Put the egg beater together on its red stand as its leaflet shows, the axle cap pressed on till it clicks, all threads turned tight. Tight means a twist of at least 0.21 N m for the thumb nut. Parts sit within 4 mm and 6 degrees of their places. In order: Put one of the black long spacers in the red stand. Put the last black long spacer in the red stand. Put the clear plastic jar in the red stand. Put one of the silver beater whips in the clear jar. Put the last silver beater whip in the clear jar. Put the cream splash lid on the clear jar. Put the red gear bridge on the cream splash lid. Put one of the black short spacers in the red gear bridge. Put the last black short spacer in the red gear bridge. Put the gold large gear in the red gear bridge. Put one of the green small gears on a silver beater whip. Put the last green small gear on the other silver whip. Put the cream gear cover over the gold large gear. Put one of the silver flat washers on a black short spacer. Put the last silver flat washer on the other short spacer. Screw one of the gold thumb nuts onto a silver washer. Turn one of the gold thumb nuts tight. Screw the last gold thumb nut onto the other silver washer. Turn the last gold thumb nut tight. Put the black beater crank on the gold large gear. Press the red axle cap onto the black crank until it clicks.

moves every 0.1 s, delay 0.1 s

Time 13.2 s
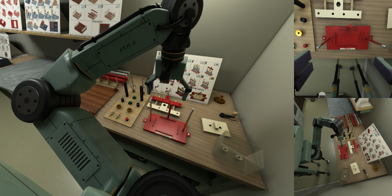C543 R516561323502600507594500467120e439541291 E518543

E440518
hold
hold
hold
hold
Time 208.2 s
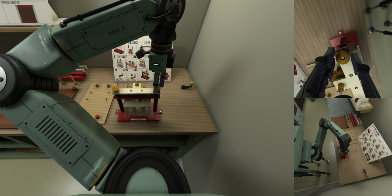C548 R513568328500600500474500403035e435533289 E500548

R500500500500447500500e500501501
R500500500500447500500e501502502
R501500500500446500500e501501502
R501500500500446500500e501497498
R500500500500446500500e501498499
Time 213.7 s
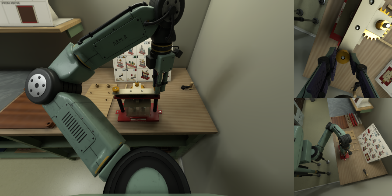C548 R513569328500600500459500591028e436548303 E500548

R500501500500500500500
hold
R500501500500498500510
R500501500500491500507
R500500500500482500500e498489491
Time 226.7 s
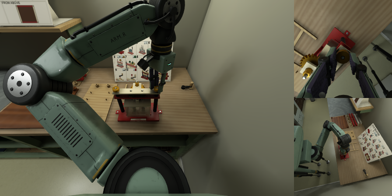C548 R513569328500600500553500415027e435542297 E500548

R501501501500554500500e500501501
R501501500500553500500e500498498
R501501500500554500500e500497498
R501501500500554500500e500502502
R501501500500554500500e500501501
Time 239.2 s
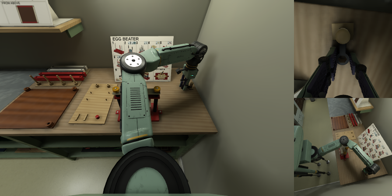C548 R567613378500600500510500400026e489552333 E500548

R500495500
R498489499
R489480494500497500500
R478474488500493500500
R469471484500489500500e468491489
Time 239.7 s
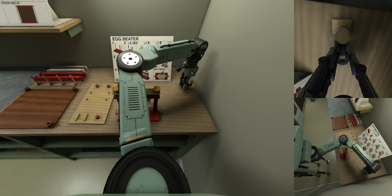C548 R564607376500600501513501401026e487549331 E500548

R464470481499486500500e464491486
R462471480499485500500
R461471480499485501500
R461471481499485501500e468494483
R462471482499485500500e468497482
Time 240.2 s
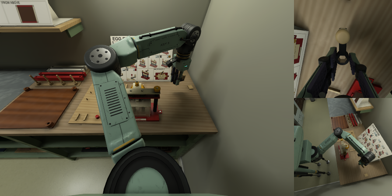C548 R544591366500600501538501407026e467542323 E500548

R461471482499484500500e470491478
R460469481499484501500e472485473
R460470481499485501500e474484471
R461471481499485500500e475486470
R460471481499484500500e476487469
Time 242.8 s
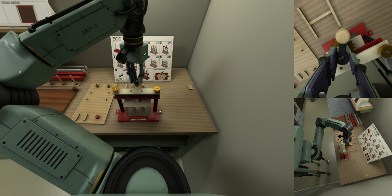C548 R491567337499600500587501451026e428535280 E500548

hold
hold
hold
R501501499
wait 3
R499501500
hold
hold
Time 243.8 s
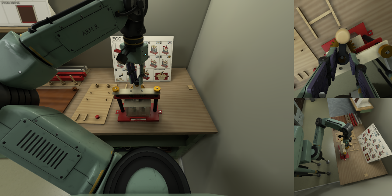C548 R491567337499600500587501451026e428535280 E500548

hold
R500504500
R500508500
R500508500
R500506500
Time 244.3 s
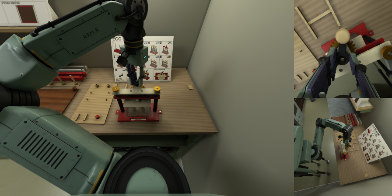C548 R491570337499600500587501451026e428536280 E500548

R500503500
hold
hold
R500500500500500500518
hold
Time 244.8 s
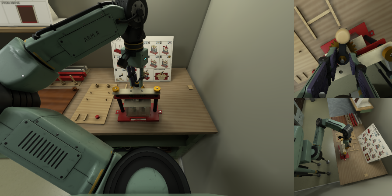C548 R491571337499600500587501451026e427537280 E500548

hold
hold
hold
hold
R500497500e502496498
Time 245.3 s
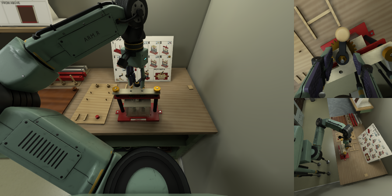C548 R491571337499600500587501451044e427537280 E500548

R500484500e505490498
R499470501500499500496e508487500
R492471506500498500500e507489501
R482483512500497500500e502496499
R467495515500494500500e495503494
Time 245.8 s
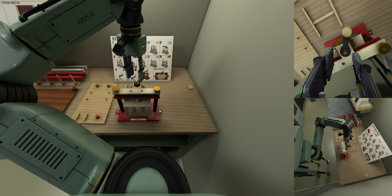C548 R488560339499600500588501452040e430532279 E500548

R454503514500491500500e490509488
R449511507500490500500e486513482
R448516500500490500500e483516476
R449521492500490500500e482518471
R453525485500490500500e483518467
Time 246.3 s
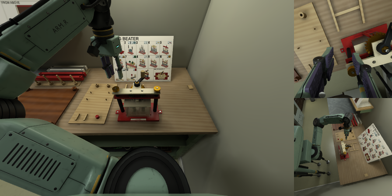C548 R464565343500600500595500468040e424537272 E500548

R459529480500490501500e485517463
R463531476500490501500e490508456
R468534473500490500500e493507453
R473536470500490500500e493514456
R478539469500490500500e493522459
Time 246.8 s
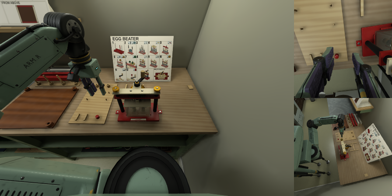C548 R443582331500600500599500486040e417545251 E500548

R482541469500491500500e496523461
R489537474500493500500
R493533479500495500500
R497519488500497500500
R499507496
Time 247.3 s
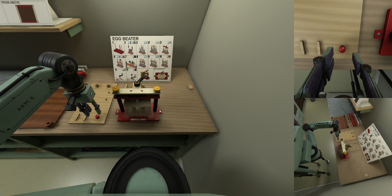C548 R436601317500600500600500499040e414556232 E500548

R500500500
hold
R500501500
R500512500
R500523500e499507498
R500523500e499507498
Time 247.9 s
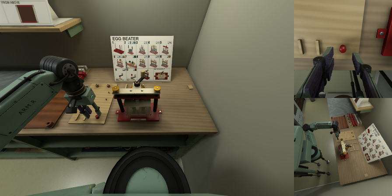C548 R436603317500600500600500500040e414559230 E500548

R500516500e499507499
R500508500e499505500
Re500501501
hold
R500500500500500501467
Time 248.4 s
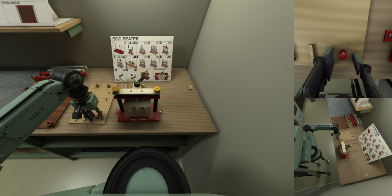C548 R436611317500600500600500500040e414562230 E500548

hold
hold
hold
hold
hold
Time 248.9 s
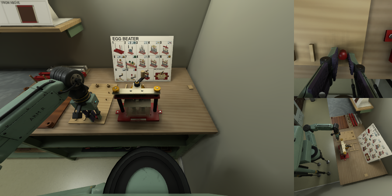C548 R436611317499600500600501500018e414561230 E500548

hold
hold
hold
hold
R500495500
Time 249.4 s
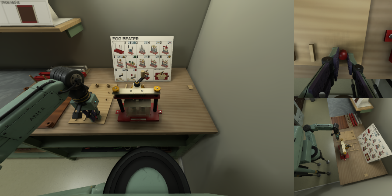C548 R436611317499600500600501500017e414561230 E500548

R500488501
R503474506
R508462512
R514455520e503472527
R519456526e505469533
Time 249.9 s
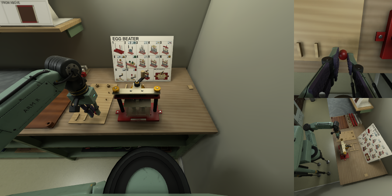C548 R437600319499600500600501500017e414556234 E500548

R523458529e507471537
R526460528e509474537
R530462527e510477538
R534464526e510484541
R539466523e510490543
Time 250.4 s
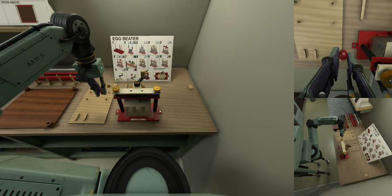C548 R450578334499600500600501500017e418541253 E500548

R542470517e512491540
R547474510e514488534
R550479503e515488529
R551485495e515487521
R547492488e512487512
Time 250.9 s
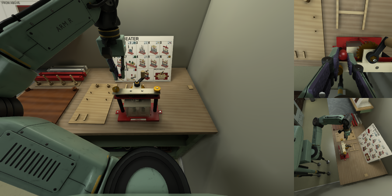C548 R475562341499600500600501500017e426535273 E500548

R536500487e507491506
R522507490e502497502
R509508495
hold
hold
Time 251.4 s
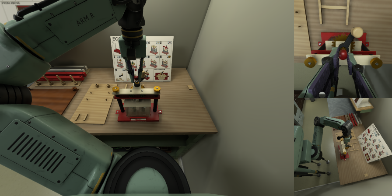C548 R491562336499600500600501500017e430531277 E500548

hold
R500502500
R500505500500500499500
R500506500
R499505500
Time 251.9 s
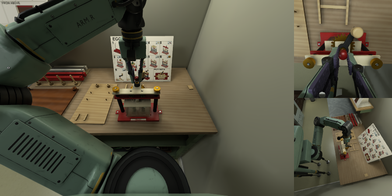C548 R491563336500600500600500500017e429532277 E500548

R500505500
R500505500
R500504500
hold
hold
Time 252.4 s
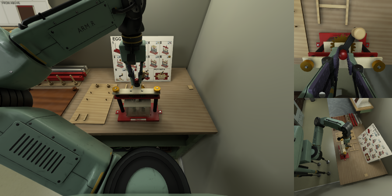C548 R491566336500600500600500500017e428533277 E500548

hold
R500501500
R500503500
R500505500
R500505500
R500505500
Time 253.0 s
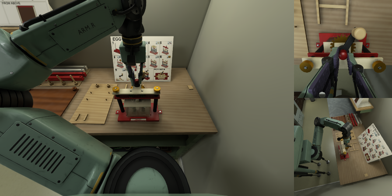C548 R491567336500600501600500500017e428533277 E500548

hold
R500501500
R500497500
hold
hold
R500496499500500500519
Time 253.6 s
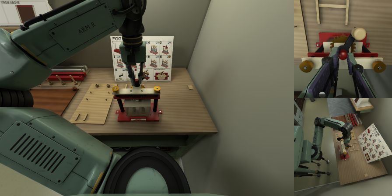C548 R491566336500600500600500500017e428533277 E500548

hold
hold
hold
hold
hold
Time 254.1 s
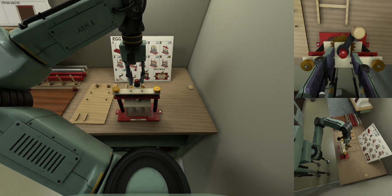C548 R491565336500600500600500500036e428533277 E500548

R500498500
R500486500
R500472501e506494506
R500466502e508496512
R500466503e510493511
R500468504e512488507
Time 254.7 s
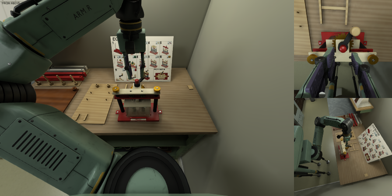C548 R491556336500600500600500500036e430531279 E500548

R501473504e512487504
R501485503e507492502
R500495502
hold
hold
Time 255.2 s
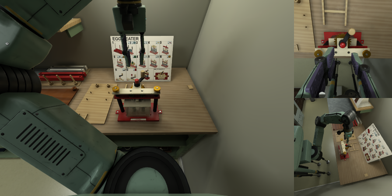C548 R491544338500600500600500500036e435526281 E500548

hold
hold
hold
hold
hold
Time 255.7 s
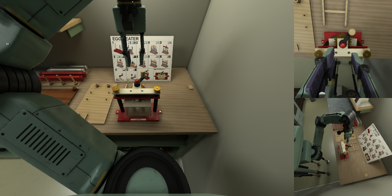C548 R491544338500600500600500500036e435526282 E500548

hold
hold
hold
hold
hold
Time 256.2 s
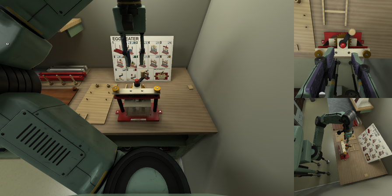C548 R491544338500600500600500500036e435526282 E500548

done
